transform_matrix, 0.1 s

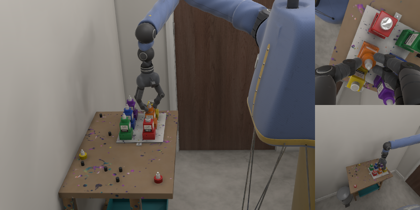R 612 -241 125, 0 0 -100, 94 35 0, 23, tips 0 -23 175, 15 22 177, -15 22 177. Base. Camera 412 1325 946, 9 -88 -46, -100 -7 -6
matrix: -0.348 0.937 0.000 0.612 0.937 0.348 0.001 -0.241 0.001 0.001 -1.000 0.125; gripper: 0.023; thumb: 0.000 -0.023 0.175; index: 0.015 0.022 0.177; middle: -0.015 0.022 0.177
base: 0.000 0.000 0.000

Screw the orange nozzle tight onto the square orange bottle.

matrix: -0.350 0.937 0.000 0.613 0.937 0.350 0.000 -0.241 0.000 0.000 -1.000 0.122; gripper: 0.009; thumb: 0.000 -0.022 0.175; index: 0.015 0.021 0.176; middle: -0.015 0.021 0.176
